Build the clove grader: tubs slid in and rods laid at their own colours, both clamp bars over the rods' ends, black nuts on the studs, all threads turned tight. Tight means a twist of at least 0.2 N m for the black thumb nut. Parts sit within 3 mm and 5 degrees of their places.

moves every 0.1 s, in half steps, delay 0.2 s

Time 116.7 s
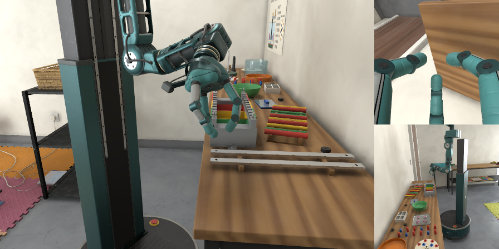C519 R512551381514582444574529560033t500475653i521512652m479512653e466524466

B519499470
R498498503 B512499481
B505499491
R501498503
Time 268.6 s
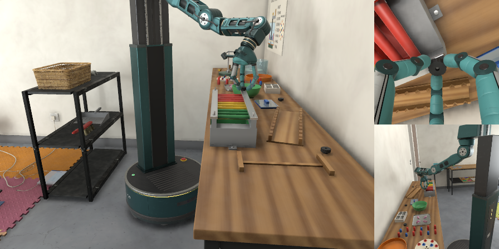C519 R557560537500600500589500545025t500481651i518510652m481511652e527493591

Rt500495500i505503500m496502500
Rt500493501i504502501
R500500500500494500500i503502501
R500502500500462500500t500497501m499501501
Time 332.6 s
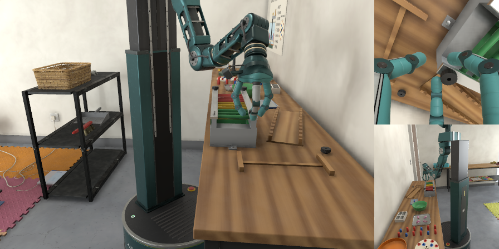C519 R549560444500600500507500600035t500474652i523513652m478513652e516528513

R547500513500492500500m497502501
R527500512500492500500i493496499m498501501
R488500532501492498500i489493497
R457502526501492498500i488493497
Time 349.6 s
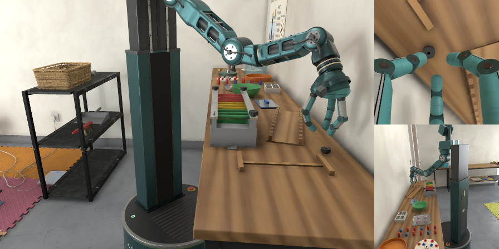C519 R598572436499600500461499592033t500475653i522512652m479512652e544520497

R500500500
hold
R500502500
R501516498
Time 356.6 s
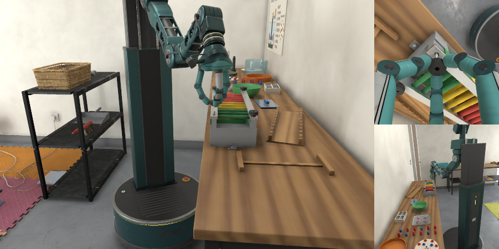C519 R519554453500600500483500599021t500482652i517510652m483510652e492528523

R500512498
R502510498
R500510500500500502500
R500512500
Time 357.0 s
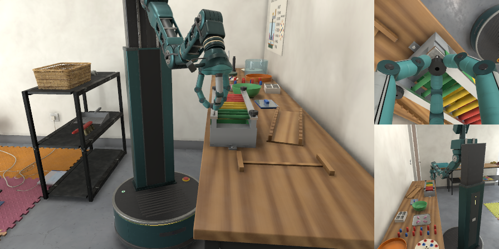C519 R519556453500600500483500599021t500482652i517510652m483510652e492528524

R500512500
R500510500
R500510500500512500500
R500506500500548500500
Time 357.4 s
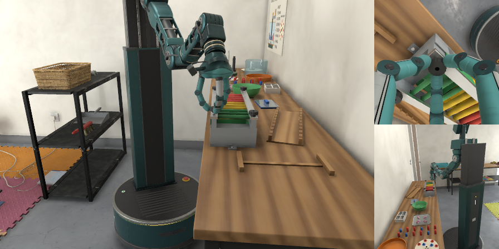C519 R519559453500600500484500599021t500482652i517510652m483510652e491529524

R500502500500580500500
R500502500500594500500
R500502500500596502500
R500502500500596502500
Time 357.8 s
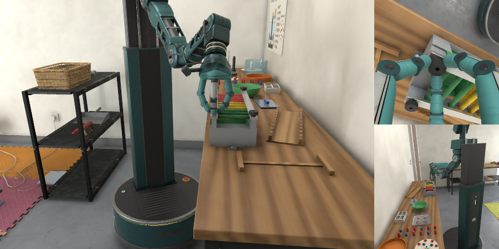C519 R519560453500600500532500595021t500482652i517510652m483510652e496526524

R500502500500596500500
R502502500500596500500
R502500500500584500500
R500500500500548500500
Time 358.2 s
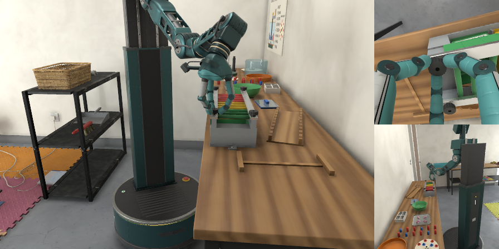C519 R519560453500600500590500543021t500482652i517510652m483510652e502514518

R500500500500516500500
hold
R500500500500500500500
Rt500506497i492495496m508494496
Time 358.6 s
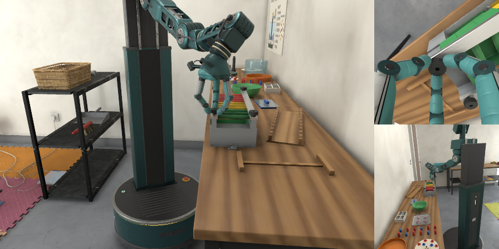C519 R519560453500600500595500530021t500482652i517510652m483510652e503509515

R500498500t500501499i498499499m502499499
R500496502t500499500i501500500m499500500
Rt500499500i501501500m499501500
R504498500t500498500i502501500m499501500
R516498497t500498500i502501500m498501500
R522498500500498500500t500494500i504502500m496502500
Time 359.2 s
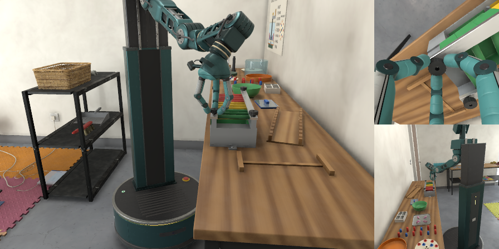C519 R519559453500600500595500530026t500480652i519511652m481511652e503509515

R515498515500494500500t500495499m497502500
R507500531500492500500
R517502536500490500500
R518500528500488500500
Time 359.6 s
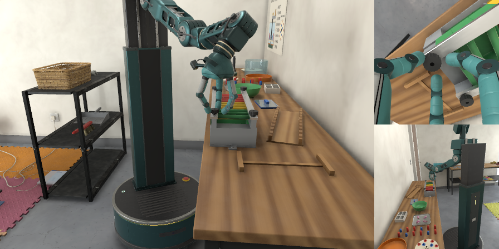C519 R522559456500600500594500533038t500469653i522513652m478513652e505511517

R485500515500488500500t500507498
R456500494500488498500t500509498
R456502470502490500500
R467500461502490500500t500501500
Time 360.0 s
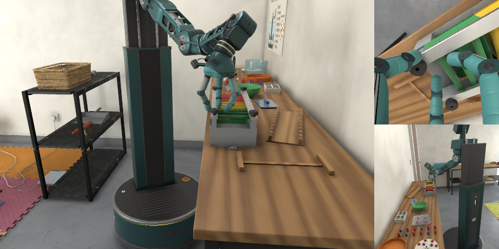C519 R519559459500600500591500541036t500473652i522513652m477513652e502518521

R456500476500490500500t500499501
R459502490500490500500m506497498
R492502479500490502500m509495498
R529502468500490502500m512493497
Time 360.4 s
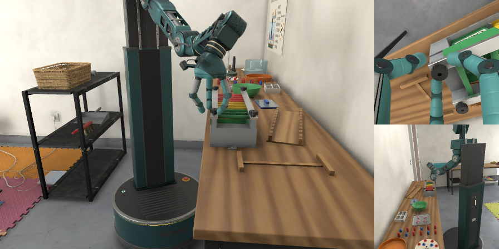C519 R513559453501600500588500548042t500474652i522513652m469518654e498518518

R552500484500488500500
R550500498500490500500m501500500
R544500482498490500500m498501501
R530500473498490500500
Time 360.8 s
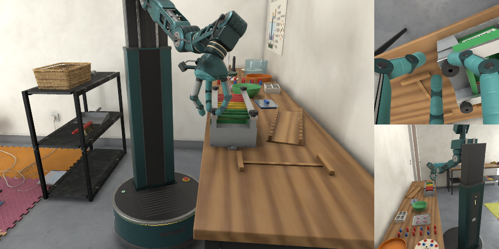C519 R520559450500600501583500555037t500474652i527516653m480512652e503511516

R524500504498490498500i491495498
R513502537498490498500i488493497
R490502549498490500500
R468498541498490500500i499499500
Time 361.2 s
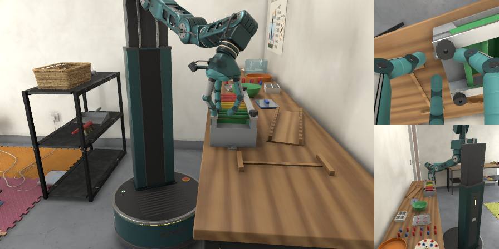C519 R525559450500600501580500561037t500474652i525514653m478513653e505512518

R480502544502490500500i502501501
R502502546502490500500t500506499
R490500521502490500500t500507498
R465502489502488500500t500509497
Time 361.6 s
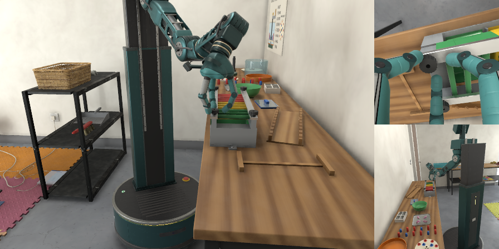C519 R521559458500600499575500566039t500467654i522513652m478513653e501523524

R465502461502488500500t500507498
R480502452500490500500t500501500
R473498460498492502500t500498501
R460500474500490502500m505497498
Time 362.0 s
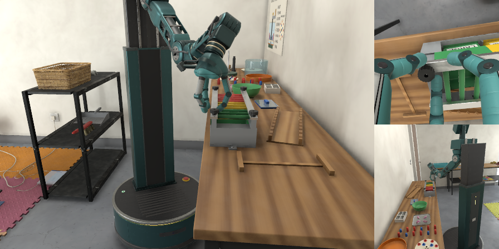C519 R517559456500600501569499573036t500477652i523513653m474515654e498523522

R488500477500490500500m508495497
R526502476500490500500t500499500m512493496
R551500494500490500500m511494496
R553500517500490500500m502499500
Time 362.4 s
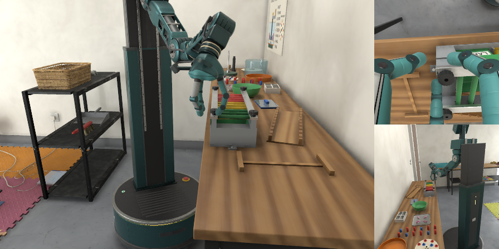C519 R514559449500600500563500577037t500474653i523513653m474515653e497519519

R548500506498490500500m498501501
R545500486498490500500
R528500504498490500500i493496498
R503502538498488498500i488493496
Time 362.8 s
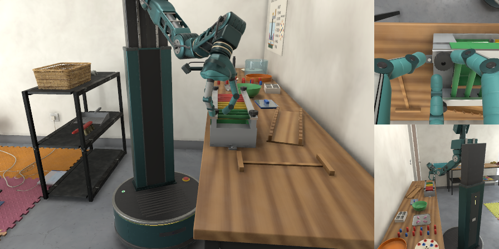C519 R523559450499600500557500582041t500474652i530518655m479512652e502516519

R472502544500490498500i491495497
R455498530500490500500i498499499
R465500535502490502500i501501501
R486502545502490500500t500506498i502501501
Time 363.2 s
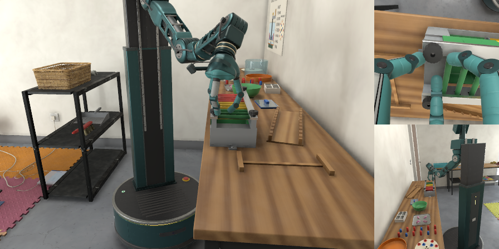C519 R523559455500600499550501587037t500469654i521512651m478513652e499526525

R484502517502490500500t500507498
R472502477502490500500t500509497
R480500450502490500500
R499500446500488500500t500500501
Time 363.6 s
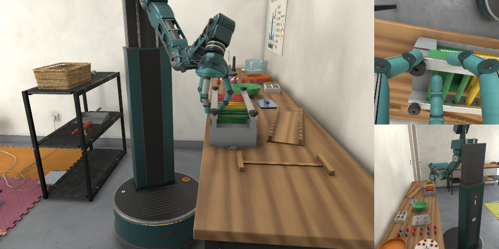C519 R516559458500600500543500590035t500475652i522513652m478513652e495530527

R490498453498490500500t500498501
R471500465500490500500m505497499
R496500476500490500500m508495498
R535502487500490500500m512493497
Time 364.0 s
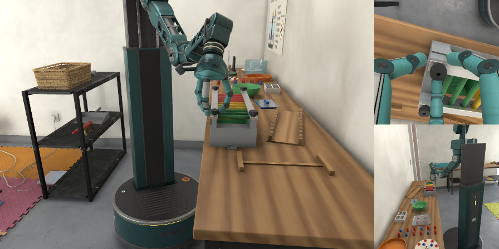C519 R515559450500600500536500593041t500474652i522513652m470518654e494525521

R549500512498490500500m511494497
R541500532498490500500m503499499
R542500524500490500500m499501500
R548500502500490500500m497502501
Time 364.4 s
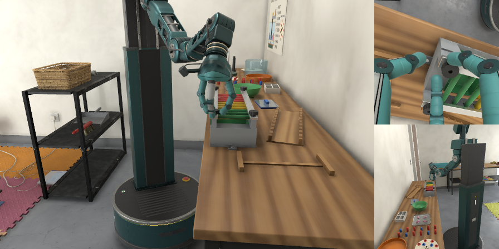C519 R520559449499600500529500596035t500474652i525514653m480512652e497524522

R525500514500488500500i494496498
R491502537498488498500i489494497
R461502533500490498500i490494497
R447500513500490500500i498499499
